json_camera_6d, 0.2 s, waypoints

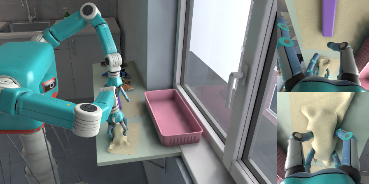R -94 195 1225, 18 87 46, -74 -19 65, 58, tips 0 -35 122, 38 0 123, 0 37 123, -36 0 123. L -128 27 1385, 0 88 47, 57 -38 73, 35, tips 0 24 123, 96 0 109, 0 -24 123, -92 0 112. Base. Camera 768, -1 -88 -47
{"right": {"position": [-0.094, 0.195, 1.225], "rotation": [-0.649, 0.458, -0.607, -0.739, -0.191, 0.646], "gripper": 0.058, "thumb": [0.000, -0.035, 0.122], "index": [0.038, 0.000, 0.123], "middle": [0.000, 0.037, 0.123], "ring": [-0.036, 0.000, 0.123]}, "left": {"position": [-0.128, 0.027, 1.385], "rotation": [-0.820, -0.271, 0.505, 0.573, -0.380, 0.726], "gripper": 0.035, "thumb": [0.000, 0.024, 0.123], "index": [0.096, 0.000, 0.109], "middle": [0.000, -0.024, 0.123], "ring": [-0.092, 0.000, 0.112]}, "base": [0.000, 0.000, 0.000]}

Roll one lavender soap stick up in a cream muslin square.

{"right": {"position": [-0.103, 0.195, 1.226], "rotation": [-0.669, 0.449, -0.592, -0.722, -0.201, 0.663], "gripper": 0.043, "thumb": [0.000, -0.022, 0.119], "index": [0.017, 0.000, 0.117], "middle": [0.000, 0.015, 0.116], "ring": [-0.013, 0.000, 0.115]}, "left": {"position": [-0.128, 0.027, 1.385], "rotation": [-0.820, -0.270, 0.505, 0.573, -0.380, 0.726], "gripper": 0.035, "thumb": [0.000, 0.024, 0.124], "index": [0.096, 0.000, 0.109], "middle": [0.000, -0.025, 0.123], "ring": [-0.096, 0.000, 0.108]}, "base": [0.000, 0.000, 0.000]}
